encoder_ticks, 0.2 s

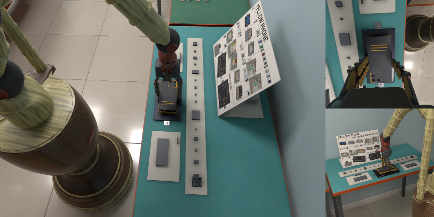R joints -27 20 28 99 -5 33 114, 506 228 55, 0 -5 -100, -99 -13 0, 74. Torso joints 181. Base. Camera 612 -294 835, -13 49 -86, 98 19 -3
1742,2271,2372,3178,1994,2428,3341,74,181,0,0,2048

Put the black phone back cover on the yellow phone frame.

1765,2262,2379,3189,2069,2399,3255,68,181,0,0,2048
